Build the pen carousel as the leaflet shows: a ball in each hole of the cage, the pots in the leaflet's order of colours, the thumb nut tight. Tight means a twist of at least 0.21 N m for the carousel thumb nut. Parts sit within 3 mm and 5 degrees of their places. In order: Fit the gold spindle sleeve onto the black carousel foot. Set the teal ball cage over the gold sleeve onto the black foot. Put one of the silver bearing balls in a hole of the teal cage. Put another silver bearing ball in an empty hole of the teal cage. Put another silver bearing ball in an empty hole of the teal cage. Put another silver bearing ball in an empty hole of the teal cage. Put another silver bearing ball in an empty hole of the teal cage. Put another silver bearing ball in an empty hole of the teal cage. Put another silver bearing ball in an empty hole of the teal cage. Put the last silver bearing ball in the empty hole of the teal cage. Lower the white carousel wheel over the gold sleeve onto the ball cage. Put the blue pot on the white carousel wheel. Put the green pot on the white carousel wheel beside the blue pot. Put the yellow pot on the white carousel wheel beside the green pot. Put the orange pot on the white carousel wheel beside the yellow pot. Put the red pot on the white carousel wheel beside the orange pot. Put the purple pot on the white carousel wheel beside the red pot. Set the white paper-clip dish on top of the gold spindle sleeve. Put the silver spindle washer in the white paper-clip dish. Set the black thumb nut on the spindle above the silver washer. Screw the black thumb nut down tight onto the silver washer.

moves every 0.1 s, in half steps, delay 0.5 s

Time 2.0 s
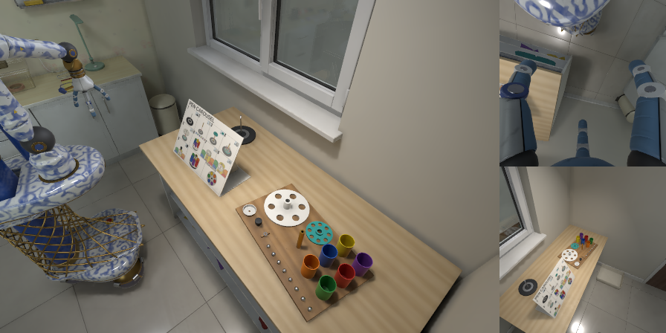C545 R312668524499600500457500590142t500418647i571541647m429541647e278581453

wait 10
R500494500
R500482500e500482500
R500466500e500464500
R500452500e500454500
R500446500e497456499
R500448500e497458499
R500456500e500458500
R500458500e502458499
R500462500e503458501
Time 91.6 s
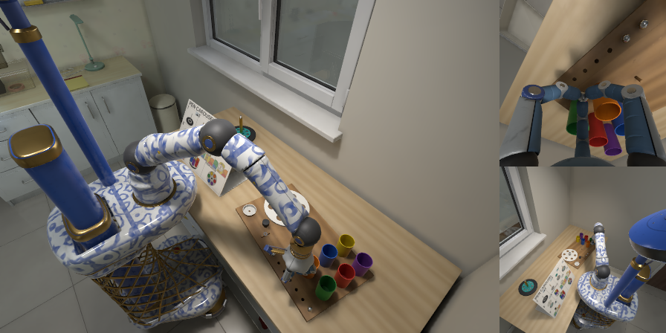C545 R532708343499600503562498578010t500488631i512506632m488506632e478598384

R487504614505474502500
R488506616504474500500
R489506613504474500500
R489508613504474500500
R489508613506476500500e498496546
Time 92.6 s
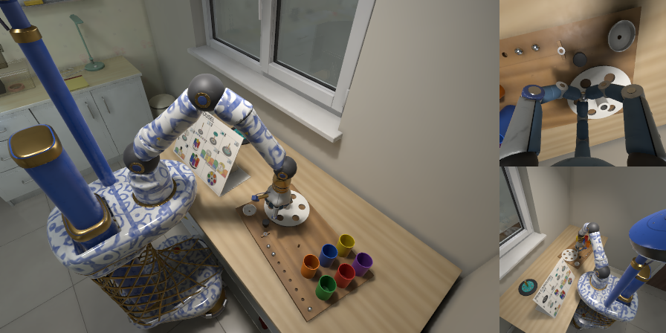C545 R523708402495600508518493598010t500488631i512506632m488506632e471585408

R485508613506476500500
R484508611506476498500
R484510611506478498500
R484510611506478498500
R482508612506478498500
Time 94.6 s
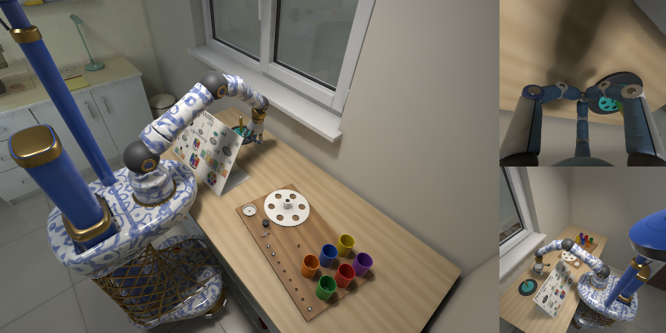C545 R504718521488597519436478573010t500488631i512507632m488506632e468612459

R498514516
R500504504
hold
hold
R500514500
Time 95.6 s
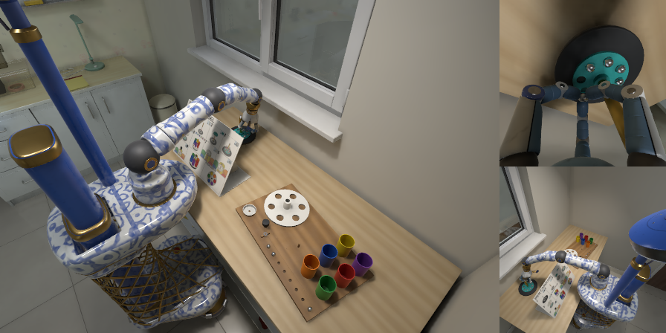C545 R499723546487597522422476558010t500488631i512507632m488506632e465630470

Rt500499500i501501500m499500500
Rt500498500i501501499m499501499
Rt500498499i502501499m498501499
Rt500497499i502501499m498502499
Rt500497500i502501500
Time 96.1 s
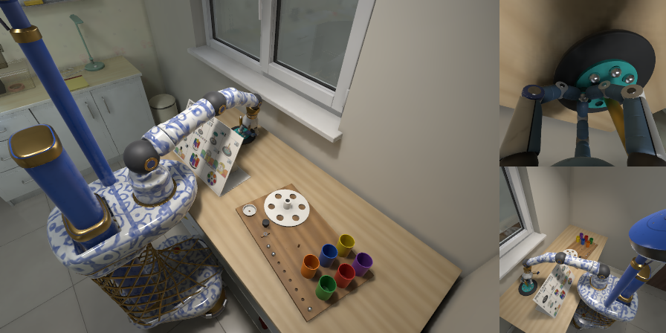C545 R498729546487597522422476558011t500487632i512507632m488507632e465634471

Rt500497501m499501501
Ri501501501m499501501
Rt500499501
hold
R500488500
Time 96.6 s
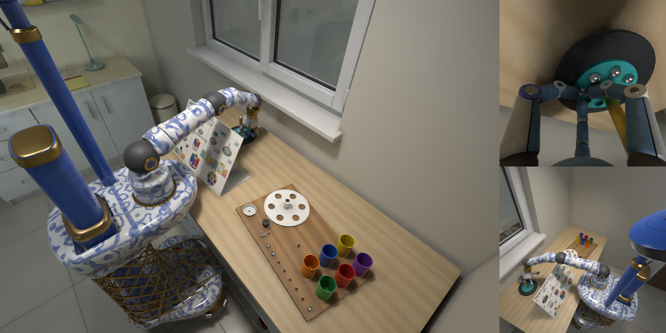C545 R498729546487597522422476558018t500484631i515508631m485508632e465634471

R499472498
R504466483500504500500
R508470462498510501500
R513476434494516502500
R518482408493518503500t500498500i502501500m498501500
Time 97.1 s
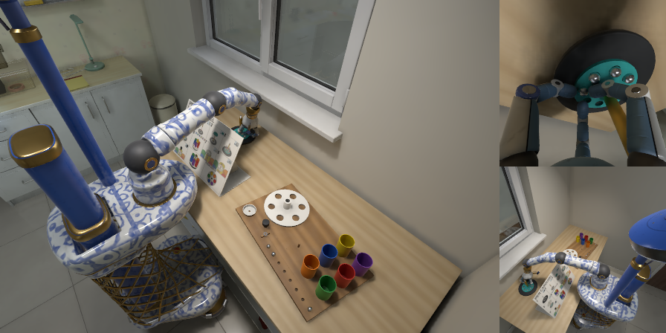C545 R498729546487597522422476558021t500481632i516509632m484509632e465633471

R520488394493520503500
R521492389494518502500
R520494387494518502500
R518494388493518503500e508450451
R518494388493518503500e506456452
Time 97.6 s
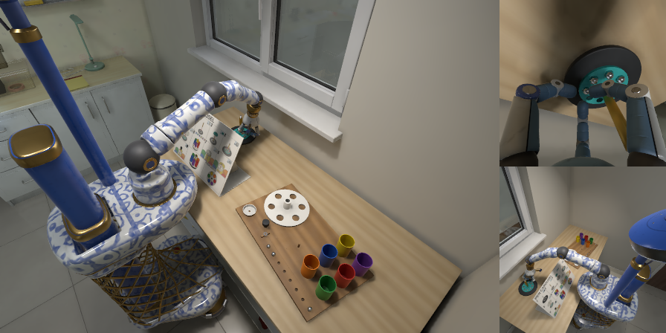C545 R501722533489597521428477566022t500481632i516509632m484510632e467617463

R517494391494516502500e505460450
R518494388494516502500
R517494386494518502500
R515494387494518502500
R515492387494518502500
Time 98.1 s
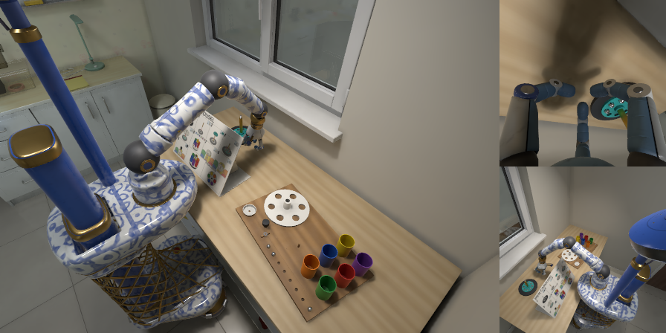C545 R506720503490598519441479578025t500479632i518510632m482510632e470602449

R514492388494516502500
R514492390494516502500
R514492388494516502500
R514494388494516502500
R513492386494518500500
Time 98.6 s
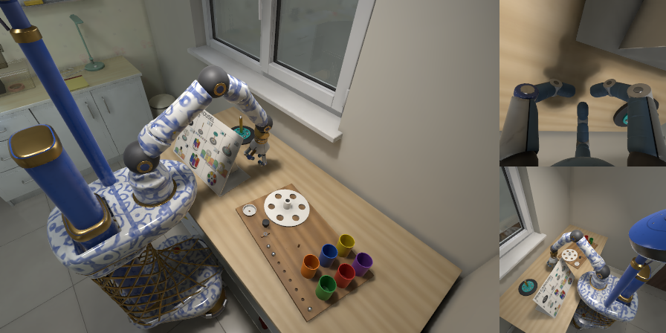C545 R510718473492598517455482588025t500479632i518510632m482510632e472593434

R511492387494518500500
R511492387494518502500e497488458
R511494387496518502500e497492458
R510494390496516500500
R509492388496516500500
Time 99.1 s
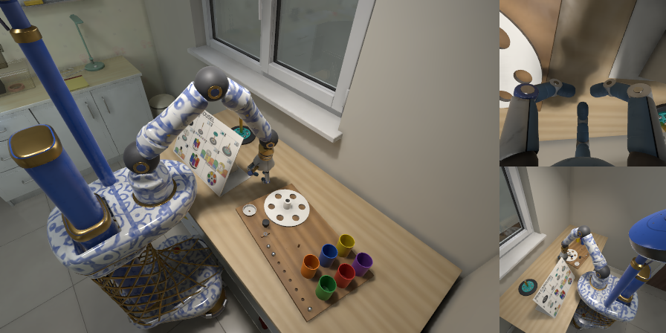C545 R514716443493599514470485594025t500479632i518510632m482510632e472588419

R510492385494518500500
R511494387494518500500
R510496390496518500500
R509496388496518500500
R510496385496518500500
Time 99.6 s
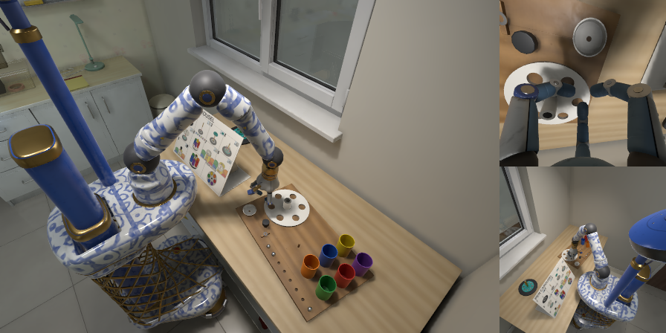C545 R516714414495599511485488598025t500479632i518510632m482510632e471585407

R512496389496518500500
R512498389496518500500
R511498387496518500500
R514500388496518500500
R515500387496518500500
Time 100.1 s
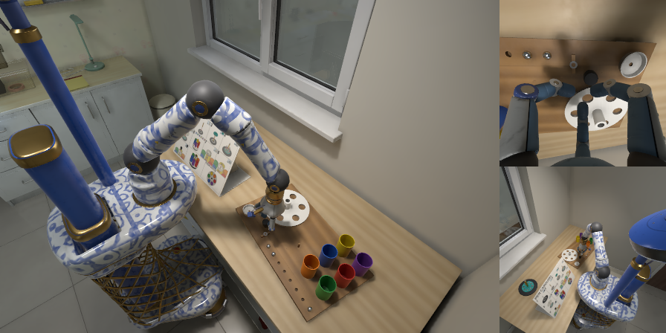C545 R519713383496600508501492600025t500479632i518510632m482510632e472587394

R516502389497520497500
R519504390497520497500
R525506390495522498500e517552458
R530510392495522498500e522562458
R542514400495524498500
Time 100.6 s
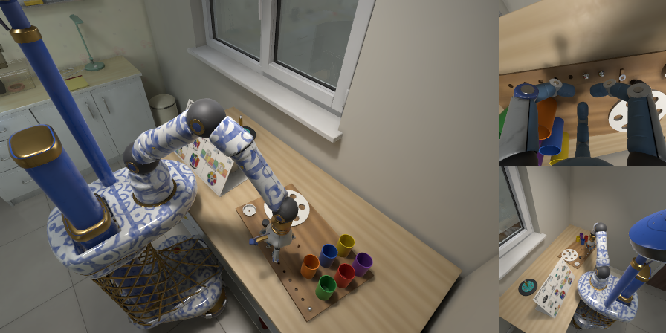C545 R522713354497600506518495598025t500479632i518510632m482510632e473594381

R556520407494528496500
R571530431494532496500
R577536461494532496500
R565538484494522496500
R540536498496512495500
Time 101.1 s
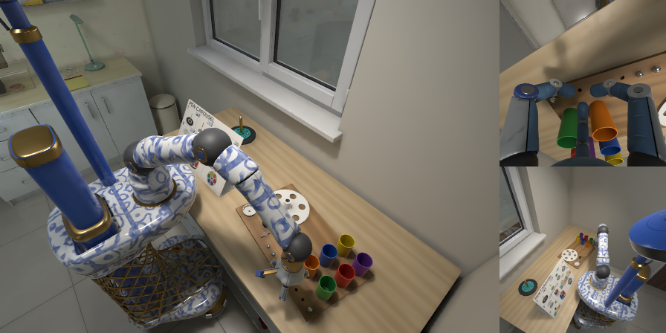C545 R530715325499600503537497593025t500479632i518510632m482510632e478609369

R521522504
hold
hold
hold
R500516500500500500500
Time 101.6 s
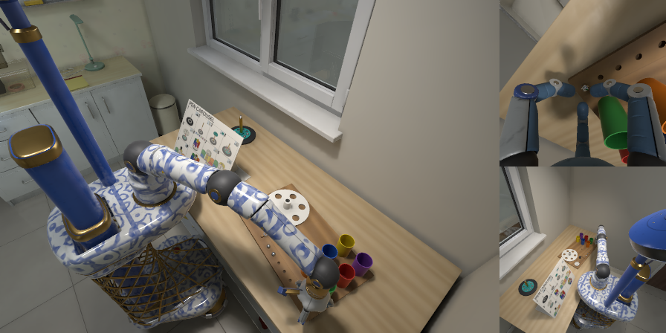C545 R545724315501600499556500583025t500479632i518510632m482510632e483636363

R500532500
R500538500
R500532500t500503500i498499500m502499500
R500520500t500506500i496498500m504498500
R502508499
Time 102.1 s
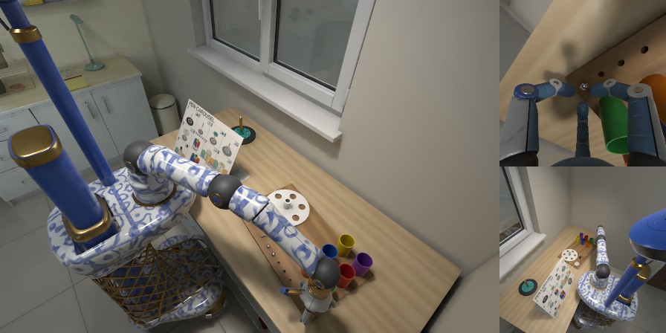C545 R547726315502600499557500582025t500479632i518510632m482510632e483639363

Rt500504500i496498500m504498500
Rt500504500i496498500m504497500
Ri496498500m504497500
Rt500504500i501500500m499500500
Rt500500499i499499499m502499499
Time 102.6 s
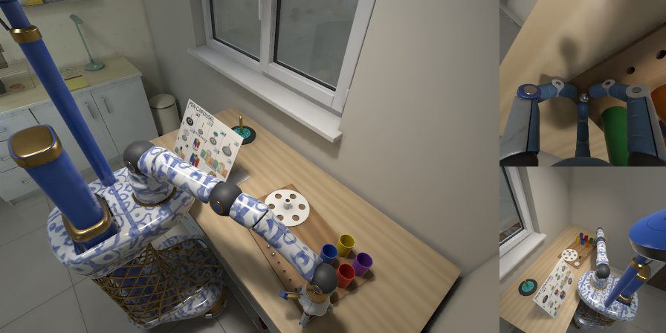C545 R547733315502600499557500582018t500484632i515509632m485509632e483645362

Rt500502498i495497497m506497496
Rt500504496i491495494m510495493
Rt500506496i489494493m511494493
R500498500
R500484500
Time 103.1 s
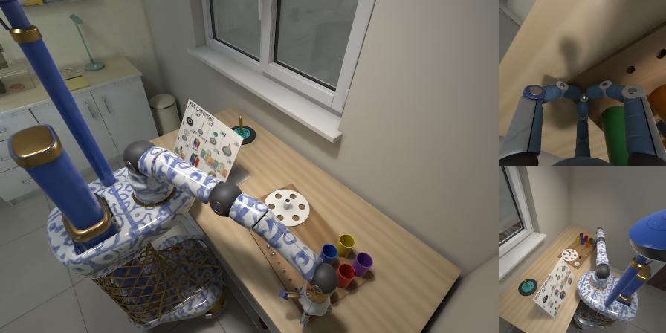C545 R547732315502600499557500582013t500488633i514508633m486508633e483645362

R498466501i490496494
R496444502
R494430502500502500500
R480428510502512499500
R466432523503522497500
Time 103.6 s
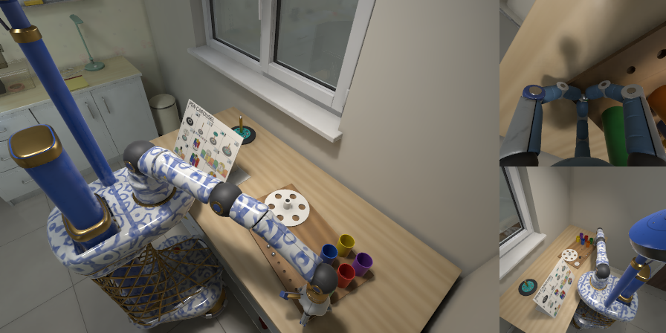C545 R547732315502600499557500582010t500488631i512506632m488506632e483644362

R459438552503528497500
R459444578505528496500
R469454596503526497500
R481462604504522498500e483420574
R489470609504520498500e487438573
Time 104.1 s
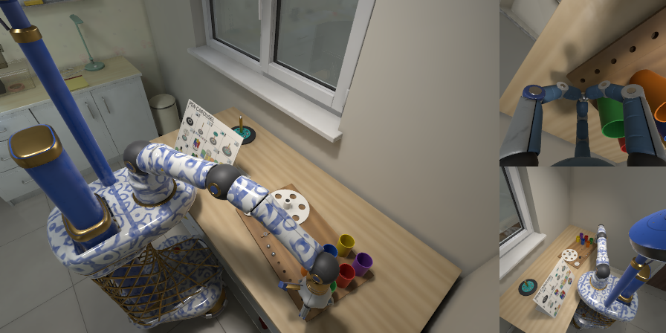C545 R543715317504600499563498577010t500488632i512506632m488506632e482622366

R495474611504518498500e486450569
R496478610504516498500
R497480612504514500500
R497480612504514500500
R497482612504514498500
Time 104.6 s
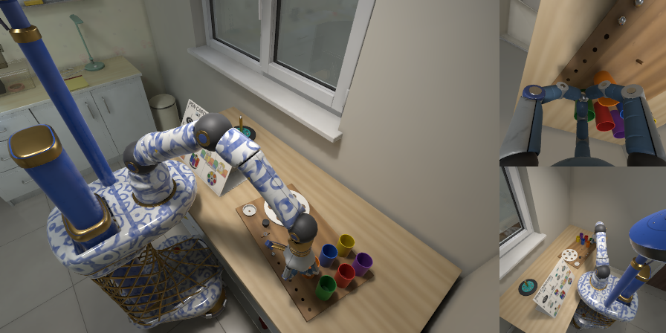C545 R536703342508600500579493561010t500488632i512506632m488506632e476596383

R496484610504514498500
R497484612504514498500
R495486611504514498500
R493486612504514498500
R490486610504514498500
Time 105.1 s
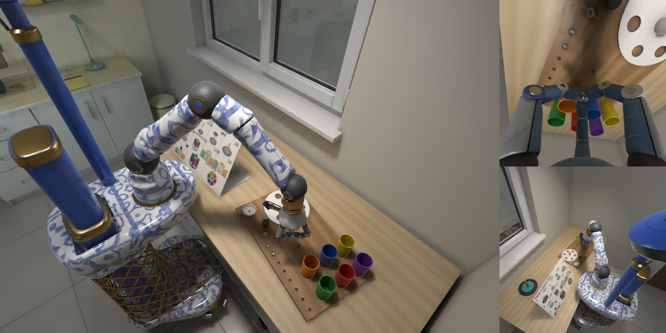C545 R535698371511599501587490549010t500488632i512506632m488506632e471585400

R487488609504514498500
R486488612504514498500
R484490611504514500500e475492558
R481490610504514498500
R479490609504512498500
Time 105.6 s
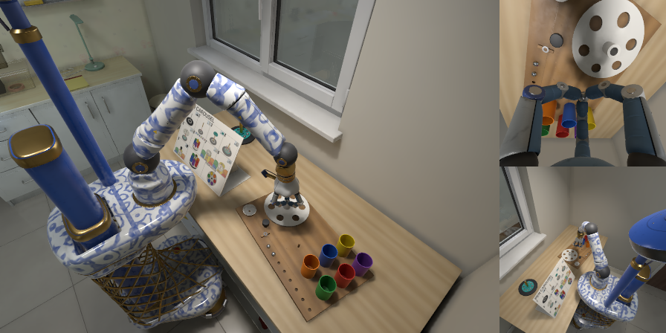C545 R534694400513599502592487537010t500488632i512506632m488506632e464580415

R476490608504512498500
R474492609504514498500
R472494609504516498500
R470494608504514498500
R466494605504514498500m510496494
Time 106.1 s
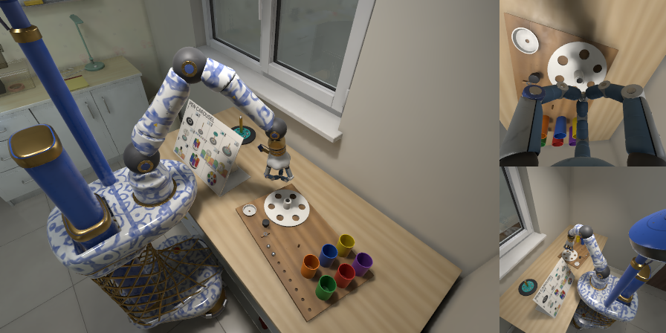C545 R529691430515599503596484524010t500488632i512506632m488506632e456577430

R464494606504514498500
R462496605504514498500
R461498603506514498500
R457498603506516498500
R454498602504516498500e458518550
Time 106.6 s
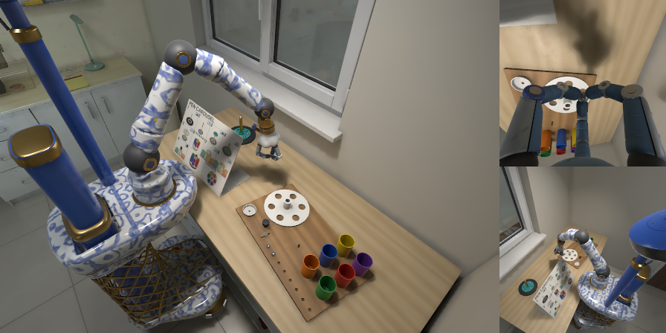C545 R522689458518598504598482510010t500488631i512506632m488506632e448577442

R452498603504514498500e456522551
R451502601506514498500
R448502598506516498500
R447502596506516498500
R445506597506516498500
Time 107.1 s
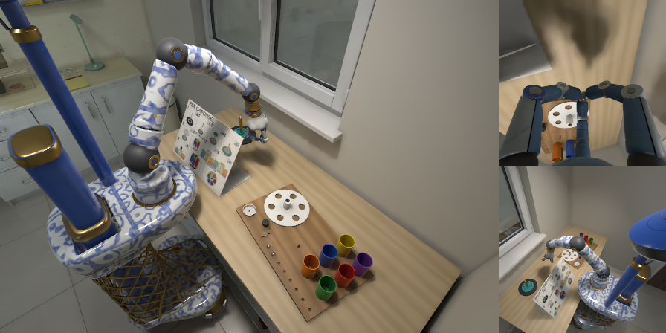C545 R511689486520598504598480496010t500488631i512506632m488506632e437581455

R443508598506516498500
R442510594506516498500
R442512594506516498500
R444516593507518497500
R446524592508520499500
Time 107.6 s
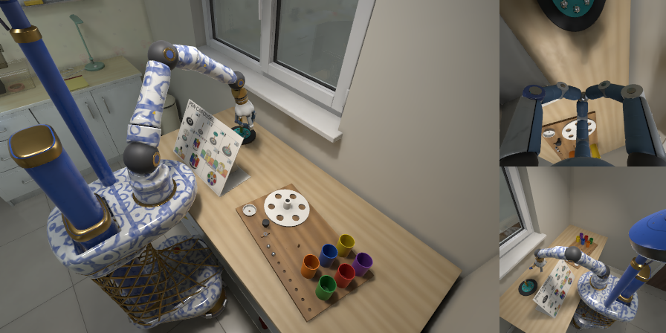C545 R498689513523597505596478481010t500488631i512506632m488506632e426588467

R452534592510522498500
R464548589509524496500
R488568575511526495500
R513584555512528497500
R529592533512524497500
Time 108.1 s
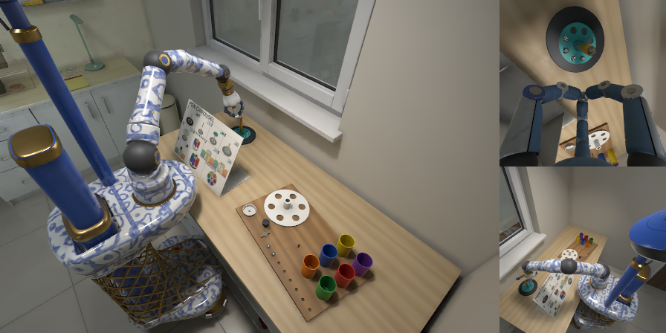C545 R483693538526596506591478464010t500488631i512506632m488506632e417600478

R533590516510518498500
R526570504
R517548499
R507524497502500499500m511497493
hold
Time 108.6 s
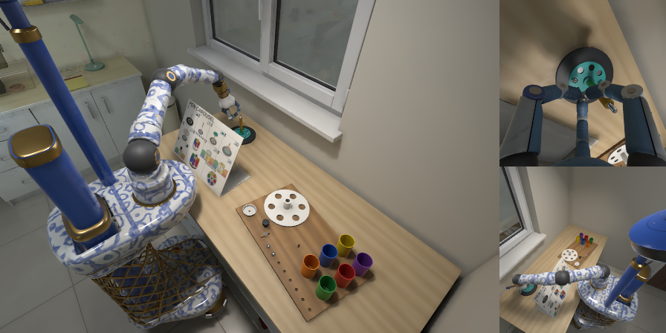C545 R481712556530595507579479442010t500488631i512506632m488506632e419624488

R502500499
hold
R502502499
R503510501
R505518502
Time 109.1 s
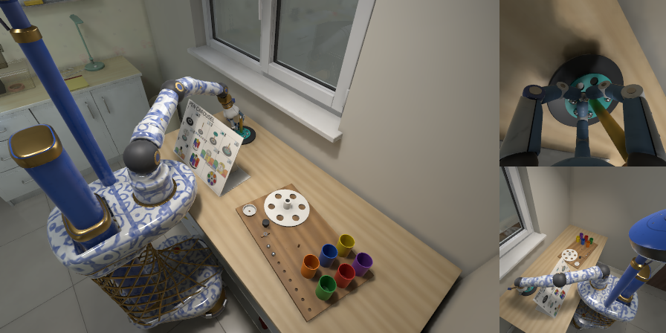C545 R484723556531595508576480439010t500488631i512506632m488507632e422632489

R505522502
R503518501t500504498i492497495m508497495
Rt500501499i497499498m503499498
Rt500499500i501500500m499500500
Rt500499500i501501500m499501500
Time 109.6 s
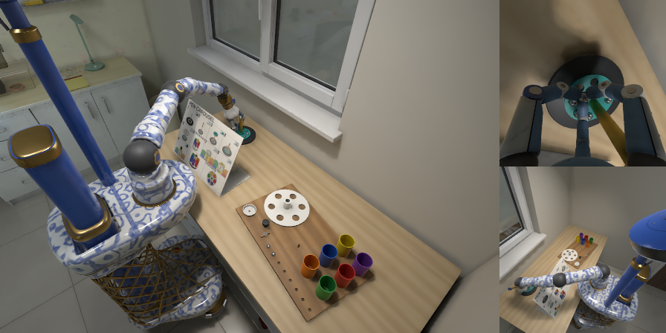C545 R485726557531595508576480439010t500488631i512507632m488507632e423634489

Rt500498500i501501500m499501500
Rt500497500i502501500m498501500
Rt500496499i503502499m497502499
Rt500496500i502501500
Ri501501500m499501500
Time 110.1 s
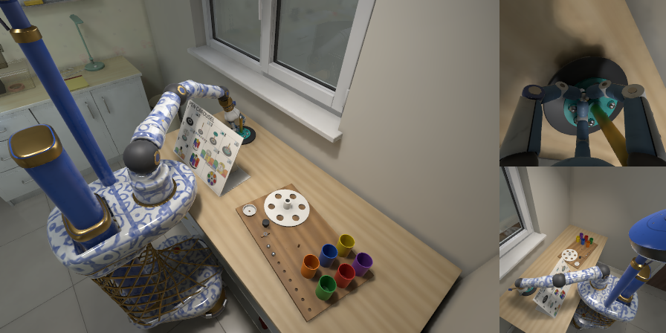C545 R485728557531595509576480439013t500487632i514507632m486507633e423635490

R502500499t500498501
hold
R500496500
R500482500
R497466499
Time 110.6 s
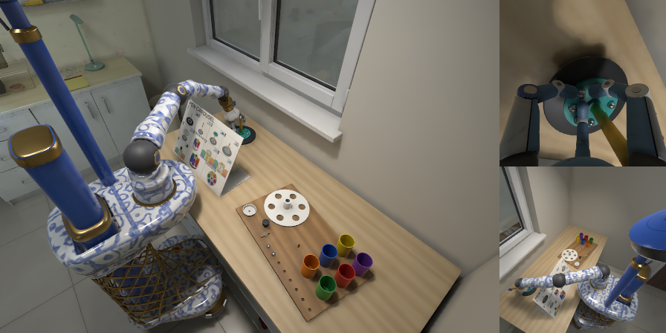C545 R485728557531595509576480439021t500482632i516509632m484509632e423635490

R492450497498494501500e482468499
R483440496494486500500e479460496
R474432489491476499500
R468424481487468501500t500498500i502501500m498501500
R471424471486464502500
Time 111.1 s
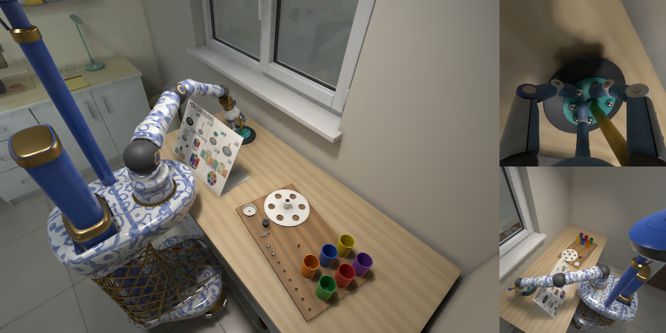C545 R485724557531595509577480439021t500481632i516509632m484509633e423633489

R482428462486464502500
R498436453488464503500
R513440443488462503500
R529446434488462503500
R541452428488462503500
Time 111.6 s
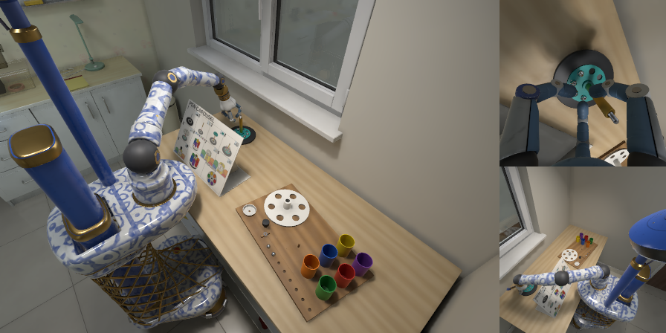C545 R479706553529595508588477460024t500480632i517510632m483510633e416616486

R552458422487462501500
R558460417487464501500
R560464412488464503500
R563468408488464503500
R563474408490464502500
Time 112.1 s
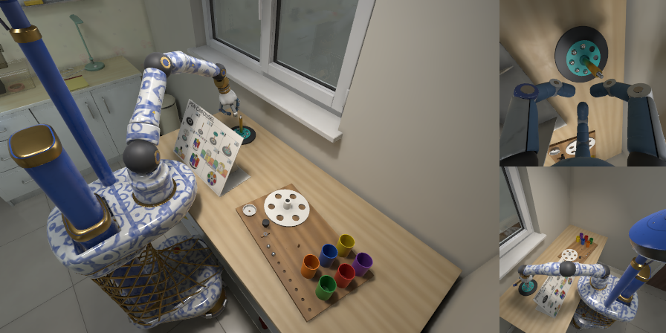C545 R483691537524597508597476494025t500479632i518510632m482510633e419597476

R562476405490464502500
R560480401491466504500
R557482402491466504500
R554484401492466501500
R552488398492464501500e529482455
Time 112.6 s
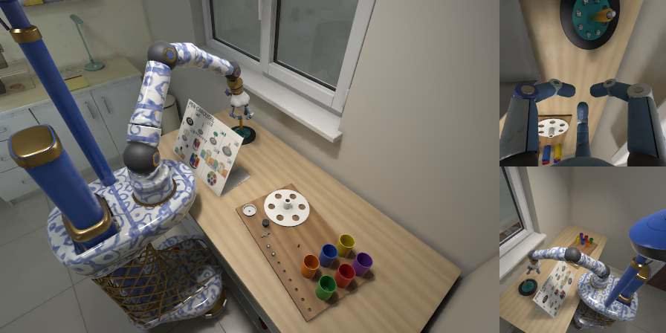C545 R499683514521598506593479529025t500479632i518510632m482510633e430585463

R547492396493466503500
R545496394493466503500
R541500392493466503500
R538504389493466503500
R532510391493466503500
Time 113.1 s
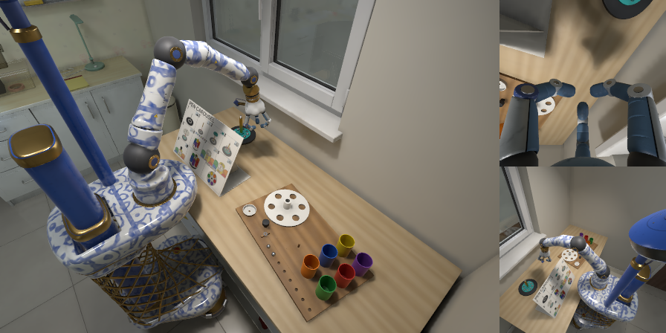C545 R513678488517598505579484559025t500479632i518510632m482510633e440578449

R526516391494466502500
R521520389494466502500
R516526389494466502500
R513530391494468502500
R506534391494468502500
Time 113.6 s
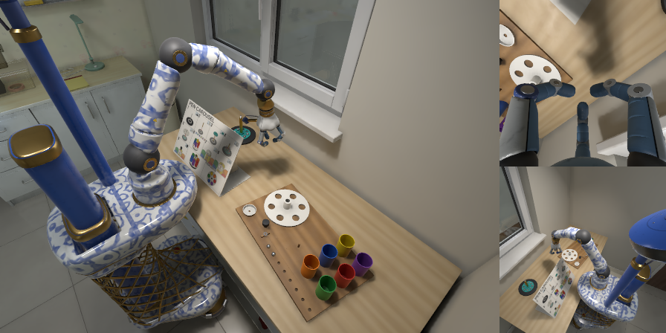C545 R523679459512599503557490581025t500479632i518510632m482510633e448575437

R503536393494468502500
R499540394497470503500
R497542395497470503500
R495546396496470502500
R494546398496470502500
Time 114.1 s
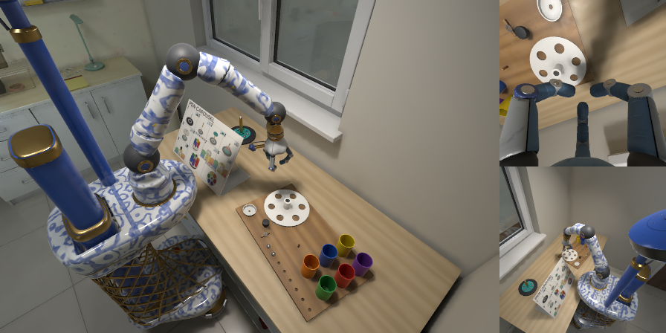C545 R527686430509600503530495595025t500479632i518510632m482510633e456575424

R491548397497472503500
R490550398497472503500
R488552399496470502500
R488554399496470502500
R488556405497470503500
